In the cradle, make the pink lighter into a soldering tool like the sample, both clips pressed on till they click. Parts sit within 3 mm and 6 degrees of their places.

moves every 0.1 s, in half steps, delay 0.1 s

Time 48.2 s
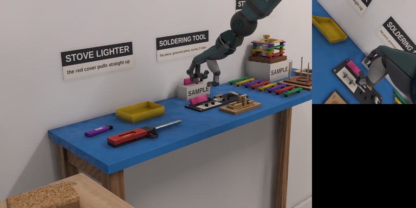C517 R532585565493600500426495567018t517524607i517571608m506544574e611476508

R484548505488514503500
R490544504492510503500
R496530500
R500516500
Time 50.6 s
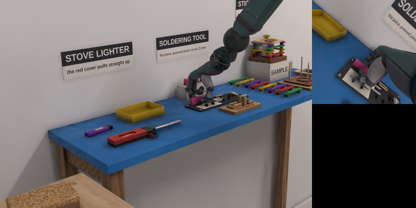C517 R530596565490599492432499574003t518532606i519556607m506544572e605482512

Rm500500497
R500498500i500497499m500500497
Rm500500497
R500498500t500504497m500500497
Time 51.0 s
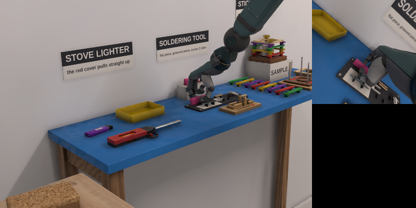C517 R530596565490599492432499574001t518533607i519556607m506544569e606481512

R502498499
Rm500500497
R501500497
hold
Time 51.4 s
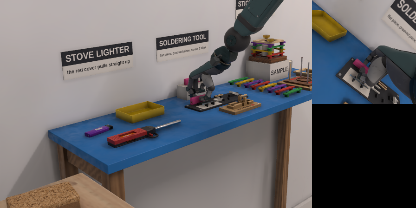C517 R530595565490599492432499574001t518534606i519556607m507544565e606481512

Ri501496498m500501498
hold
hold
R500494500
R500486500
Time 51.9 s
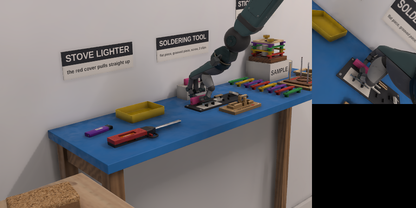C517 R530595564490599492432499574002t518534606i519556607m507545563e606481512

R500468500
R506454498
R535458485
R563470469503502501500
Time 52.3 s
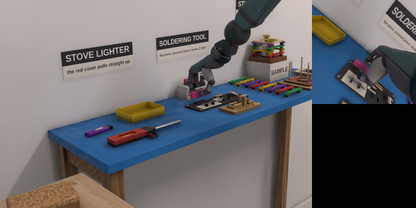C517 R531588564490599493432499574002t518534606i519556607m507545563e611476508

R580482461
R586494457504502500500
R584502461
R575504464502502499500
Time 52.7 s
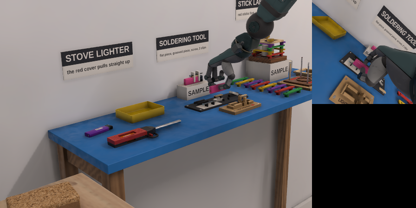C517 R549585556489599495433496574002t518534606i519556607m507545563e623469500

R553506476502502499500
R529508486
R512508497
R504506500
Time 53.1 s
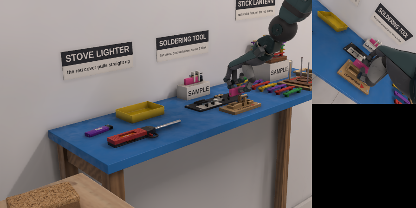C517 R559586551489599497434495575002t518534606i519556607m507545563e627467497

hold
hold
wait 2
R500502500
R500508500498502501500
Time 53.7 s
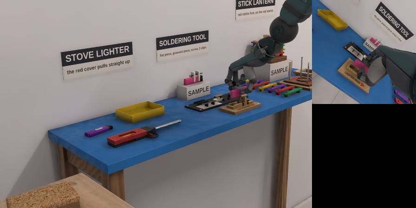C517 R559587551490599497434496575002t518534606i519556607m507545563e627467497

R500514500
R500522500
R500524500
R500520500
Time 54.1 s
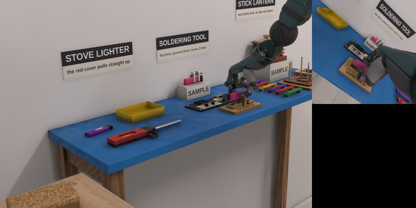C517 R559591551489599496435496576002t518534606i519556607m507545563e624469500

R500514500
R500508500
R500504500
hold
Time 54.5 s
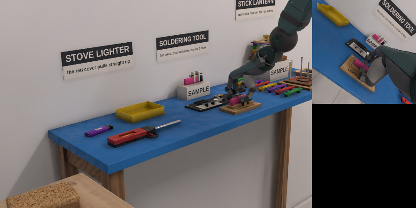C517 R559593551489599496435496576002t518534606i519556607m507545563e623470501

hold
hold
Rt500502499i500498500
Rt501500500i500499500
Rt500498500i500502500
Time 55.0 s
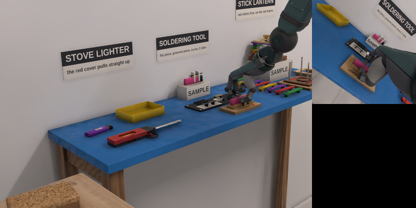C517 R559594551489599496435496576002t518534606i519556608m507545563e623470501

Rt500495500i500504499
Rt500496501
Rt500498500i500504500m500500502
Rt499501500i499503501m500499505
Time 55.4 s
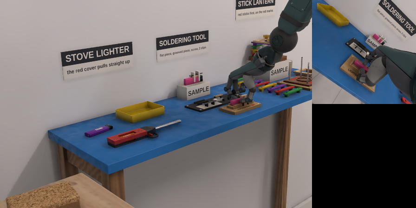C517 R559593551489599496435496576008t518529607i519560607m507545563e623470501

Rm500500506
R501496502m500500506
R501492502i500501500m500500506
R502480506
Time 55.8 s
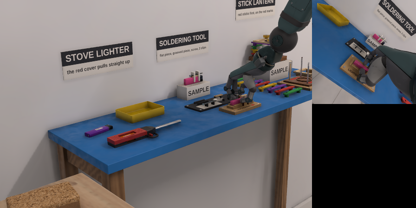C517 R559593551489599496435496576008t517531607i518562608m507544570e623469501

R506468513502502499500
R515470535503504498500m500500501
R526484567506504494500
R533496588508504490500
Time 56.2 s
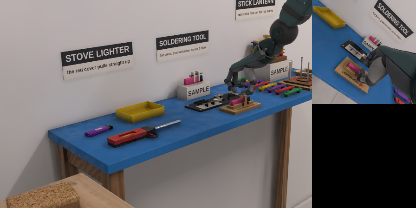C517 R561587557490600498436495577008t517531607i518563608m507544574e626468500

R538500597508504490500
R539508591508504490500
R537520583509504492500
R528528565507502493500
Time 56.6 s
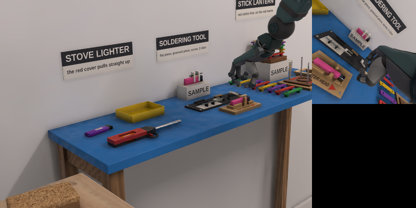C517 R568588577498600504438495579008t517531607i518563608m507544574e625472509

R518526539
R511518517
R507510507502500499500
hold
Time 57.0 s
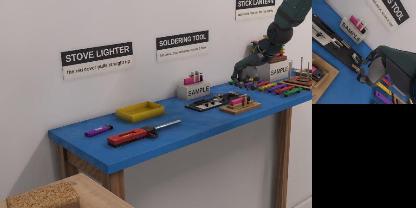C517 R571593584501600507439495579008t517531607i518563608m507544574e623474514

R501500502
R500500500
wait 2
R500502500498502501500
R500506500499504503500
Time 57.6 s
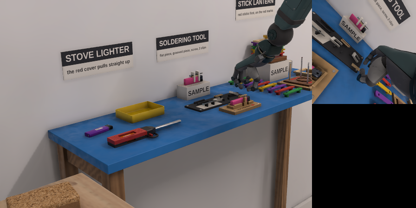C517 R571594584500600507439495579008t517531607i518563608m507544574e623474515

R500512500496508505500
R499518498494510506500
R499516498497508507500
R500512500498506504500
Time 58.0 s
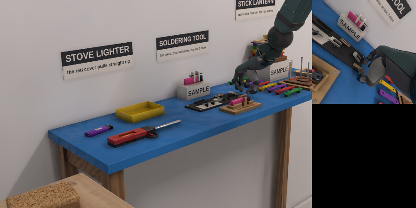C517 R571597584497600504444495583008t517531607i518563608m507544574e622476516

R502506499499504503500
hold
hold
hold
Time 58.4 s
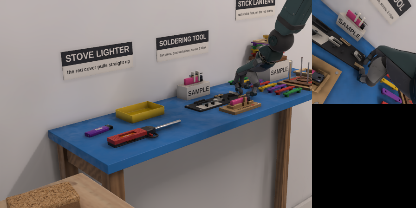C517 R571598584495600504446494584008t517531607i518563608m507544574e622476517

Rt500505499i500495500
Rt500505500
Ri500495500
Ri500495500
Rt500501500i500495500
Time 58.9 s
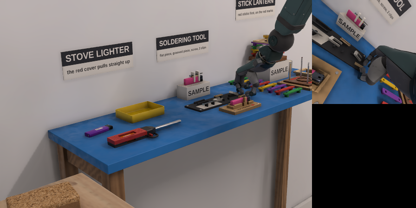C517 R571598584495600504446494584000t517536607i518557608m507544574e622476517

Rt500497500i500495500
Rt500498499i500499499
Rt501501498i501498498m500500499
R500498500t501504498i501498498m500500497
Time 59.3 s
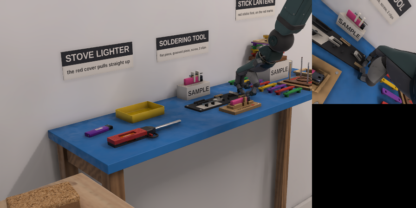C517 R571598584495600504446494584000t517534606i519554607m507544573e622476517

R500494500i500498499
R500480500t500504501i500498501m500500502
R500462500
R496454483497500499500t499503501
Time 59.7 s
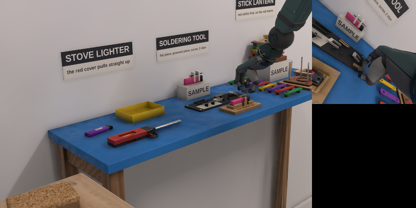C517 R571593584495600504446494584000t518539606i519552608m507544573e623474514

R489458457494500502500t500504500
R482470431492498503500t500499500
R478486417490496504500t500502499i500497499m500500499
R477498412490496504500m500500497
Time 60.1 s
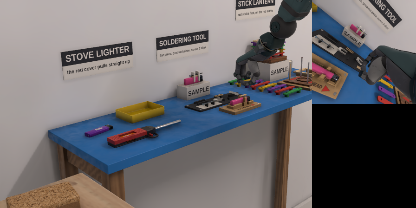C517 R568587571493600498444498583000t518539606i519552608m507544574e627469504

R478502417490496504500t500503498i500497498
R481506434491496501500t500502499m500500497
R486512459494496502500m500500497
R492512479i500498499
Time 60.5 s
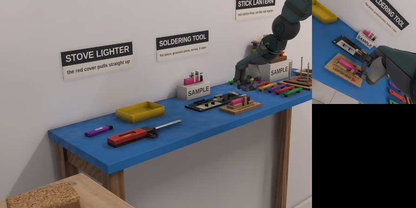C517 R565588557492599493442501581000t517540606i519551607m507544570e628468500

R495508492m500500498
hold
hold
hold
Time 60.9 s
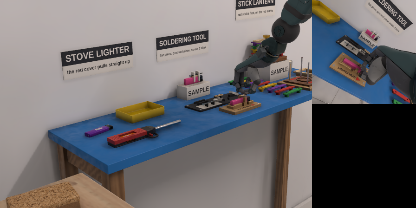C517 R564589556491599492442501581000t517540606i519551608m507544568e627468500

Rt500501499i500499499
hold
R502500503t500500499i500500499
R504496510501500497500t500496500i499505500m499500502
R506492525t501492501i499511501m499501503
R510490541503502498500t500491502i498512501m500501503
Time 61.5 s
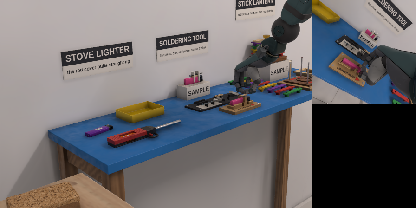C517 R565589557492599492442502581000t517537606i519554607m506544569e627468500

R517494560508504497500t500494500m500500502
R523498580511506498500m500500502
R524508589511508498500
R522522583509506499500m500500502
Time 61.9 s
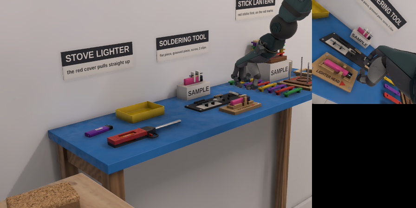C517 R568588572494600498445498583009t517530606i517564608m506545572e626470507

R519528564508504497500m500499501
R514526536m500499501
R508518516
R504510507
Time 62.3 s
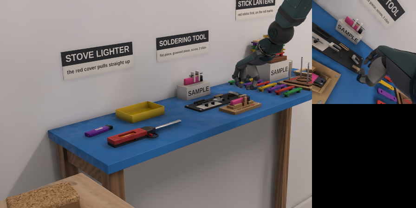C517 R571593583495600502447496584009t517530606i517565608m506544574e623474514

R502504503
hold
hold
R500506500
